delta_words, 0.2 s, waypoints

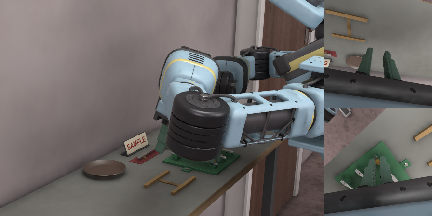R 157 530 1398, 0 100 1, -82 0 -57, 10. L 15 429 1199, -27 96 11, -50 -4 -86, 24. Base. Camera 570, 1 27 96, 100 -3 0

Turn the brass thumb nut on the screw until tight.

R right 1 down 3 near 1 cw 29 close 10 L right 0 B500500500
